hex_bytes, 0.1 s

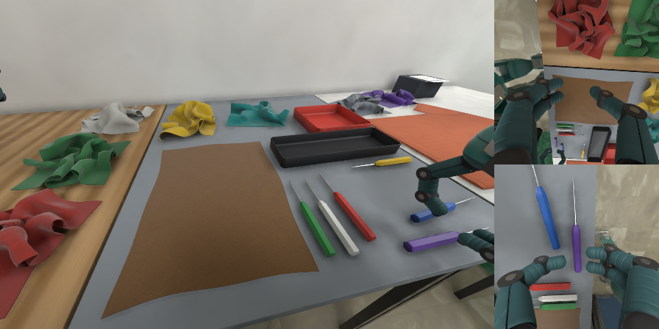R 272 210 134, 0 100 -1, 20 -1 -98, 26, tips 0 -23 129, 12 20 130, -12 20 130. L -222 38 134, 0 100 -1, -21 1 98, 39, tips 0 29 145, 12 -28 146, -12 -28 146. Base. Head -12 38. Camera 248, 0 61 79, 100 0 0

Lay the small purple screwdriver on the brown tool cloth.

8007FB811800800800CFF80082A7F88007E97EA8007E97EA800800800800800800AFB800800800800800800800800800800800800800800
